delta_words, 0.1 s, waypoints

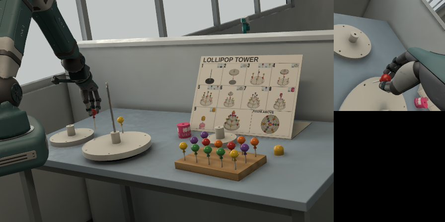R -335 447 1814, 0 100 0, 25 0 97, 18, tips 15 28 124, 21 61 125, 4 61 126. Base. Camera 598, -3 26 97, 99 13 0

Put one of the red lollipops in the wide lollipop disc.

R left 9 down 28 tipaway 0 close 15t501509498i500495498m500497499 B500500500
